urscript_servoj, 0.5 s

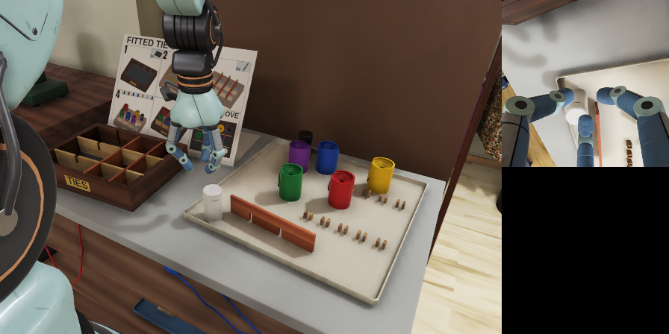R joints -16 33 112 -2 31 62, 438 132 106, 0 1 -100, 72 -69 0, 30, tips 0 -23 147, 20 11 147, -20 12 147. Torso joints 311. Base. Camera -65 -249 488, 75 40 -53, 48 -88 1
servoj([-0.2851, 0.5676, 1.9502, -0.0406, 0.5347, 1.0873])
rq_move(200)
set_thumb([0.000, -0.023, 0.147])
set_index([0.020, 0.011, 0.147])
set_middle([-0.020, 0.012, 0.147])
set_torso([0.311])
set_base([0.000, 0.000, 0.0000])

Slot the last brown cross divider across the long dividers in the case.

servoj([-0.0344, 0.5155, 2.0151, 0.0014, 0.5239, 0.3057])
set_index([0.021, 0.012, 0.147])
set_middle([-0.021, 0.012, 0.146])
